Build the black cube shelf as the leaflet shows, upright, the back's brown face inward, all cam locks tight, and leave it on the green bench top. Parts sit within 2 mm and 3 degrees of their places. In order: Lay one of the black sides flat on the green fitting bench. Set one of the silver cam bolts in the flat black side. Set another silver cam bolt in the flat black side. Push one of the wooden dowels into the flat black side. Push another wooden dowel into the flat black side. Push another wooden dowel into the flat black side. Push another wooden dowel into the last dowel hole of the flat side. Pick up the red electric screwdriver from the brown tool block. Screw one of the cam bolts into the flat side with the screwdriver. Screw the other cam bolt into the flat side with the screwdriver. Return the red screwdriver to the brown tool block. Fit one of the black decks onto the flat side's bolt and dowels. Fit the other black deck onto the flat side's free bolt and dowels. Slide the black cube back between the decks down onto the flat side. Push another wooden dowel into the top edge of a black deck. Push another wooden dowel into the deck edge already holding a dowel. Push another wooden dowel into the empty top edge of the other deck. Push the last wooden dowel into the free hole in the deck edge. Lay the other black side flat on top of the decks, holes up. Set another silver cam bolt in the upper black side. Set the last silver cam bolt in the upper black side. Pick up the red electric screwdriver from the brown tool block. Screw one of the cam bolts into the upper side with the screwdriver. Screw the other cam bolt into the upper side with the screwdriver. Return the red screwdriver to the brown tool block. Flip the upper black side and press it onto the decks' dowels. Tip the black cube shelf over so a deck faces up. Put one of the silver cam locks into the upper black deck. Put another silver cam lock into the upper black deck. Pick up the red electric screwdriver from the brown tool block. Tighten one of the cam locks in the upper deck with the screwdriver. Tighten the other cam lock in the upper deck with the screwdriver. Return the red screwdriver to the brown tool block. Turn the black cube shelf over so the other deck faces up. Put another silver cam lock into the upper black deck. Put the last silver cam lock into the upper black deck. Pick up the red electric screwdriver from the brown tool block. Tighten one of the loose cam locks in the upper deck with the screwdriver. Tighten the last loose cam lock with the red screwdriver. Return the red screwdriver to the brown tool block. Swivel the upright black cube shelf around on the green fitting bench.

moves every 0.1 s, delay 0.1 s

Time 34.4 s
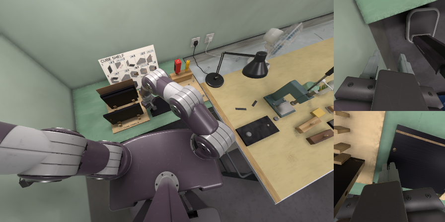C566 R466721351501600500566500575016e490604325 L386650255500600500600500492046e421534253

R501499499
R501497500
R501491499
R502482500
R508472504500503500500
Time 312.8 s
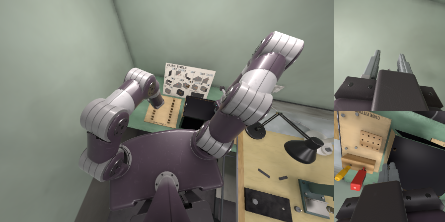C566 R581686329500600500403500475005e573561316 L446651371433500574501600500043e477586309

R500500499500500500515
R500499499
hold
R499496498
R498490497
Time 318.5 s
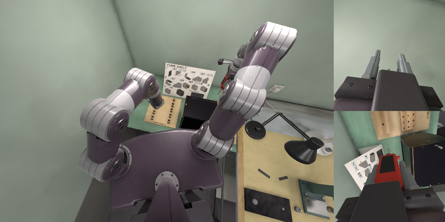C566 R588657368501600501475501403046e564554318 L446651371433500574501600500043e476586309

R453459488499503501500
R449466482499503501500
R447474478500502500500
R445483473
R445490469
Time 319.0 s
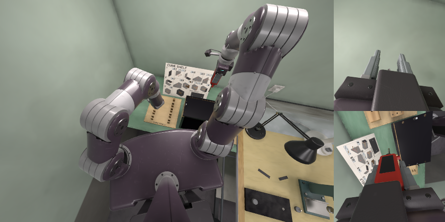C566 R562642359501600501471502404046e549540305 L446651371433500574501600500043e476586309

R445494467499499501500
R447497467499498502500
R449498468499496502500
R453499470500494501500
R465498477500495501500
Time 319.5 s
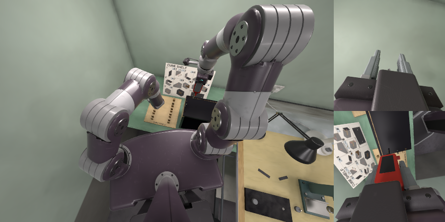C566 R536641342501600501476501403046e539534292 L447651371433500574501600500043e477586309

R478498486500496501500
R489498493
R496499497
hold
hold
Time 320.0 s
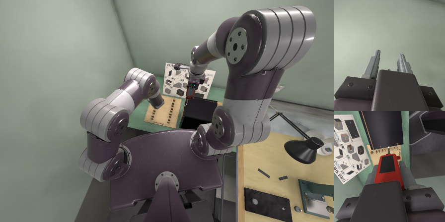C566 R530641339500600501479501402046e537534289 L446651371433500574501600500043e476586309

R499503499499500500500
R498507500
R498508500
R498506500
R499504499
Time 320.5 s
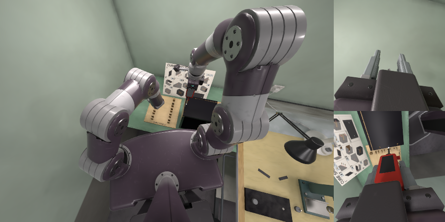C566 R530645339500600500479500402046e537535293 L447651371433500574501600500043e477586309

R499503499
R499503498
R499504498
hold
R500503499500501500500
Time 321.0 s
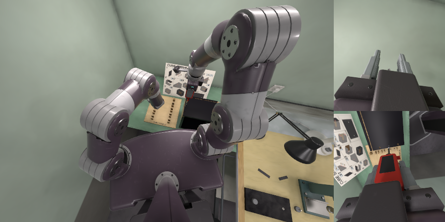C566 R530646340500600500480500402046e537536295 L447651371433500574501600500043e477586310

hold
hold
hold
hold
hold
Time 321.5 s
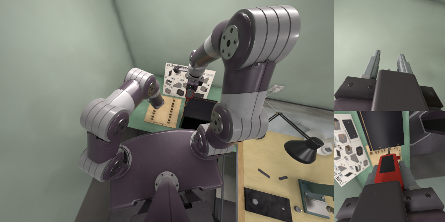C566 R530646340500600500479500402046e537536295 L447651371433500574501600500043e477586309

hold
R500503498
R500505498
R500507498
R500508499
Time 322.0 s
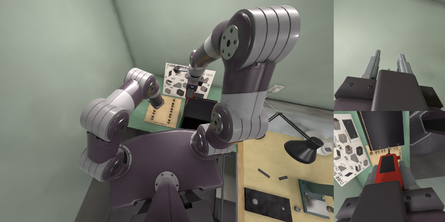C566 R530646340500600500479500402046e537536295 L447651371433500574501600500043e477586310

R500508499
hold
R500508499
R500508499
R500508499
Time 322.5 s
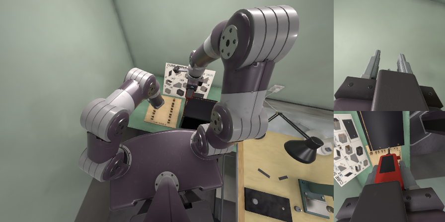C566 R530647340500600500479500402046e537536296 L447651371433500574501600500043e477586310

R500508499
hold
R500508499
hold
R500508499
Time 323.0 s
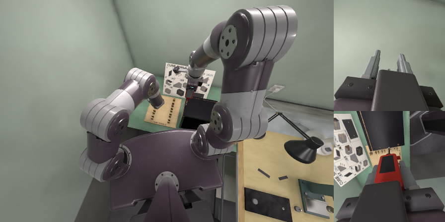C566 R530647340500600500480500402046e536536296 L447651371433500574501600500043e477586310

hold
R500508499
hold
R500508499
hold
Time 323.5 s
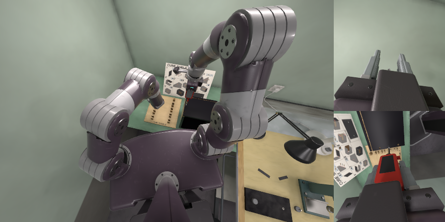C566 R530647340501600500480500402046e536537297 L447651371433500574501600500043e477586310

R500508499
hold
R500509499
hold
hold
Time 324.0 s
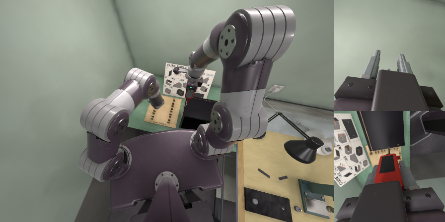C566 R530648340501600500480500402046e536537297 L447651371433500574501600500043e477586310

hold
hold
hold
hold
R501508498
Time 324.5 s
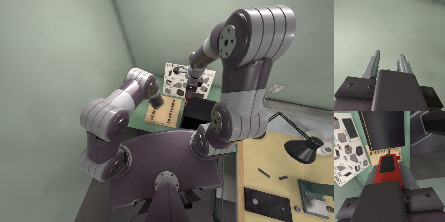C566 R530648340500600500480500402046e536537297 L447651371433500574501600500043e477586310

hold
R501505499
R501498499
R502488498
R504476497
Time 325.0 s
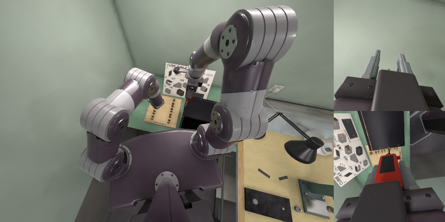C566 R530646339500600500479500402046e537536294 L446651371433500574501600500043e477586309

R515475494
R534484489
R549494486
R556498486
R557499487
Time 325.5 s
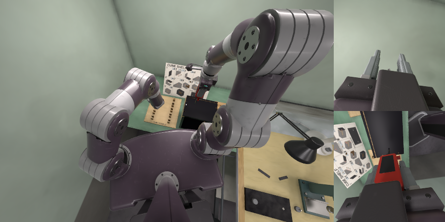C566 R549640336499600500479500402046e543533287 L446651371433500574501600500043e477586309

R557499486
R554499486
R551498486
R541498488
R528498491
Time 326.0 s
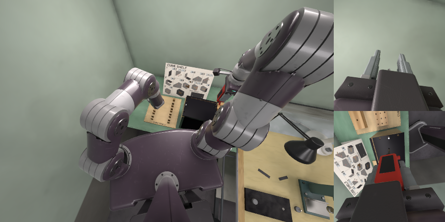C566 R575640330498600501479500402046e551534286 L446651371433500574501600500043e476586309

R515498495
R506498498
hold
R499498498500500499500
hold
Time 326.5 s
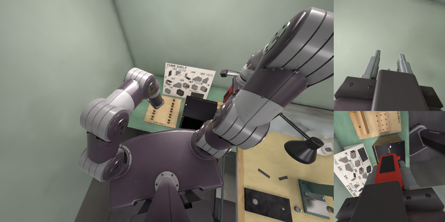C566 R580640329500600500479500402046e552534286 L446651371433500574501600500043e476586309

hold
R497504497500501500500
R495509495500503500500
R496511495
R497509496
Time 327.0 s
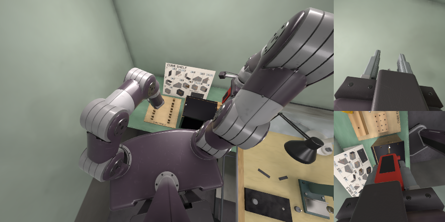C566 R579644328500600500476500403046e553535288 L446651371433500574501600500043e476586309

R498506497
R498504498
R499503498
R499505498
hold
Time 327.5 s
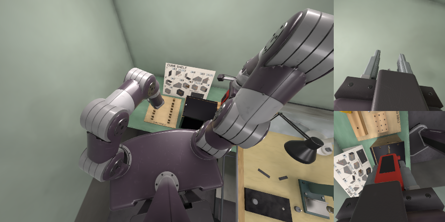C566 R579646328501600500476501403046e554536289 L447651371433500574501600500043e477586310

hold
R499505499
hold
hold
hold
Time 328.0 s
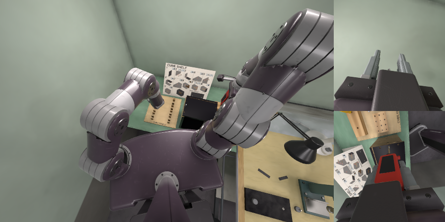C566 R579646328500600500477500403046e554536290 L446651371433500574501600500043e477586309

hold
hold
hold
R499504498
R499506498
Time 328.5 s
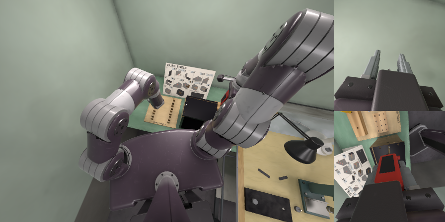C566 R579646328501600500477500403046e554536290 L446651371433500574501600500043e477586309

R499507498
R499507498500501501500
hold
R500508499
R499508499
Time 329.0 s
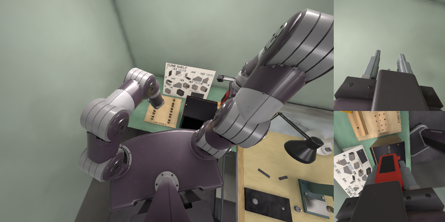C566 R579647328501600501477501403046e555536290 L447651371433500574501600500043e477586310

R499508499
hold
hold
R499508499
hold
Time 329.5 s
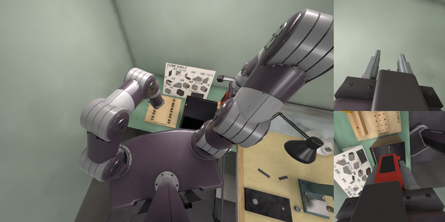C566 R579647328501600501477501403046e555536291 L447651371433500574501600500043e477586310

R499508498
hold
R499508499
hold
R499508499
